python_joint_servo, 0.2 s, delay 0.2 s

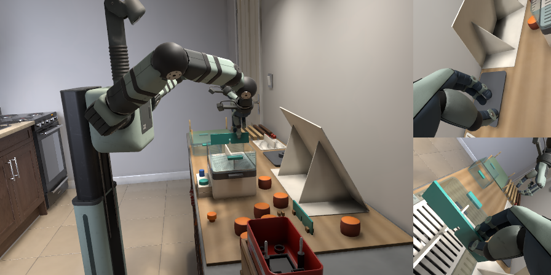R joints 126 27 56 96 27 -44 -98, 468 -31 205, 1 2 -100, -17 99 1, 0, tips 13 33 105, 20 46 105, 6 45 106, -9 36 49. L joints 145 70 52 114 59 -12 -72, 472 300 218, 0 0 -100, -87 49 0, 16, tips 13 -25 104, 20 -54 105, 5 -53 105, -8 -34 55. Torso joints 753. Base. Camera 471 -1117 462, -10 97 -23, 99 9 -6
right.servo_j([2.199, 0.472, 0.982, 1.670, 0.464, -0.771, -1.712])
right.gripper.move(0.000)
right.move_thumb(0.013, 0.033, 0.105)
right.move_index(0.020, 0.046, 0.105)
right.move_middle(0.006, 0.045, 0.106)
right.move_ring(-0.009, 0.036, 0.049)
left.servo_j([2.527, 1.226, 0.902, 1.986, 1.030, -0.210, -1.256])
left.gripper.move(0.016)
left.move_thumb(0.013, -0.025, 0.104)
left.move_index(0.020, -0.054, 0.105)
left.move_middle(0.005, -0.053, 0.105)
left.move_ring(-0.008, -0.034, 0.055)
torso.move(0.753)
base.move(0.000, 0.000, 0.000)

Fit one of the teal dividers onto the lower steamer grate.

right.servo_j([2.166, 0.466, 0.970, 1.674, 0.441, -0.752, -1.729])
right.move_thumb(0.013, 0.042, 0.102)
right.move_index(0.020, 0.044, 0.104)
right.move_middle(0.005, 0.041, 0.104)
right.move_ring(-0.009, 0.035, 0.049)
left.servo_j([2.528, 1.228, 0.902, 1.986, 1.031, -0.211, -1.257])
left.move_ring(-0.008, -0.033, 0.055)
